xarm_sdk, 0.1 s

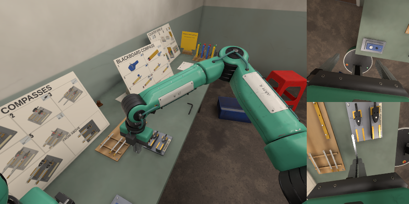R 551 -252 57, 1 2 -100, -100 -1 -1, 4. L 492 92 238, 0 0 -100, 0 -100 0, 110. Base. Camera 325 52 579, 36 -70 -61, -89 -46 0
right.set_servo_cartesian([550.8, -251.6, 56.6, -179.4, 1.2, -89.6])
right.set_gripper_position(33)
left.set_servo_cartesian([492.1, 92.2, 237.7, 180.0, 0.2, 0.0])
left.set_gripper_position(850)
base.move(0.0, 0.0, 0.0)

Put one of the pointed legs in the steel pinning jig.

right.set_servo_cartesian([510.4, -262.4, 55.5, -179.9, 1.6, -89.6])
right.set_gripper_position(0)
left.set_servo_cartesian([492.0, 92.1, 237.8, 180.0, 0.1, 0.0])
base.move(-0.1, 0.0, 0.0)
